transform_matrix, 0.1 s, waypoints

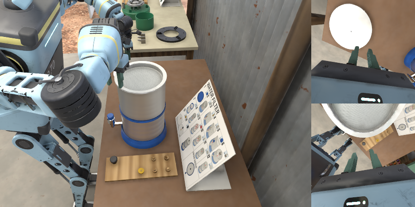R 338 -114 417, 0 0 -100, 91 -42 0, 37. L 342 437 175, -1 0 -100, 29 -96 0, 26. Base. Camera 461 -796 962, 3 72 -69, 100 -5 -1
right matrix: 0.419 0.908 0.001 0.338 0.908 -0.419 0.002 -0.114 0.002 0.000 -1.000 0.417; gripper: 0.037
left matrix: 0.956 0.292 -0.006 0.342 0.292 -0.956 -0.005 0.437 -0.007 0.003 -1.000 0.175; gripper: 0.026
base: 0.000 0.000 0.000

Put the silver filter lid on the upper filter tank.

right matrix: 0.426 0.905 0.008 0.339 0.905 -0.426 -0.010 -0.175 -0.006 0.012 -1.000 0.422; gripper: 0.038
left matrix: 0.970 0.242 -0.006 0.338 0.242 -0.970 0.004 0.470 -0.005 -0.006 -1.000 0.132
